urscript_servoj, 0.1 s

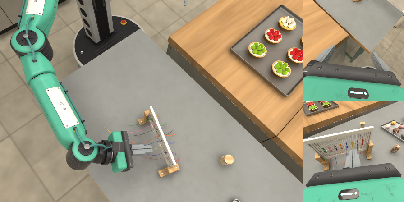R joints 89 48 -93 36 -26 68 -88, 819 -489 115, 52 72 -46, 83 -54 10, 1. L joints 59 36 -48 139 -117 80 31, 451 26 135, 39 -65 -65, -84 -55 4, 110. Torso joints 523. Camera 883 -610 828, -22 32 -92, 72 70 7
servoj([1.5610, 0.8435, -1.6251, 0.6197, -0.4557, 1.1926, -1.5335]) # right
rq_move(253) # right
servoj([1.0263, 0.6292, -0.8395, 2.4187, -2.0394, 1.3961, 0.5473]) # left
rq_move(0) # left
set_torso([0.523])

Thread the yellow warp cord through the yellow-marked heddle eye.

servoj([1.5617, 0.8453, -1.6252, 0.6267, -0.4568, 1.1885, -1.5309]) # right
rq_move(243) # right
